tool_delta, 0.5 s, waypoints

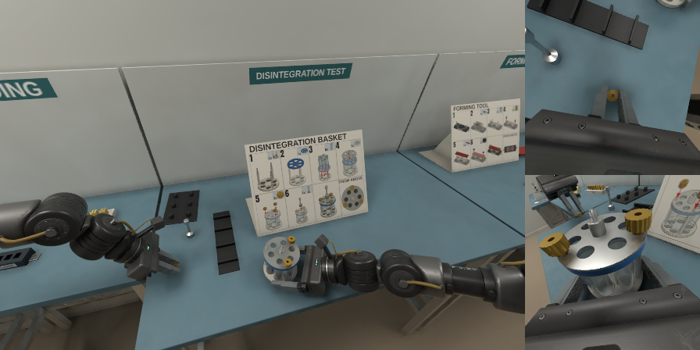R 54 570 338, -87 39 28, 31 0 95, 95. L -242 553 328, 50 85 18, 34 0 -94, 19. Base. Camera 586, 0 59 80, 100 0 0

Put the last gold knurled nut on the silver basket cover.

R500500500500500500490 L680545528511500483481 B500500500
